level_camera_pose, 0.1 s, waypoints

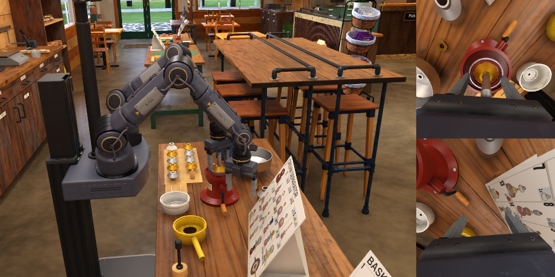R 112 720 1289, 0 100 0, 86 0 -51, 89. L 33 709 1493, 0 100 0, -80 0 -60, 72. Base. Camera 1602, -1 37 93, 100 2 0
R528680572500600500586500449089 L508677623500600500420500440072 B500500500

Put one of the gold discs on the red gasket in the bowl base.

L504674629500600500420500440072 B500499500
